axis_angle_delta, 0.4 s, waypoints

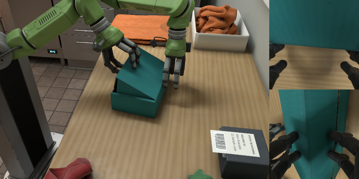R 470 -8 112, 56 -2 -83, -83 3 -56, 46, tips 18 -32 147, 18 31 147, -18 31 146, -18 -31 146. L 627 42 56, 6 -19 -98, 4 98 -18, 96, tips 19 56 146, 18 -56 147, -18 -56 147, -18 55 147. Base. Camera 709 -727 613, -22 75 -63, 96 28 0

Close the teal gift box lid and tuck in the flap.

right position: -0.3 0.0 -1.0; rotation: -0.04 -1.00 0.01 4.0; gripper: 3.4; thumb: 0.0 0.7 -0.2; index: 0.0 -0.8 -0.1; middle: 0.0 -0.8 -0.1; ring: 0.0 1.0 -0.2
left position: 0.0 0.0 0.0; rotation: -0.03 0.00 1.00 0.2; gripper: 9.7; thumb: 0.0 0.0 0.0; index: 0.0 0.0 0.0; middle: 0.0 0.0 0.0; ring: 0.0 0.0 0.0
base: 0.0 0.0 0.0
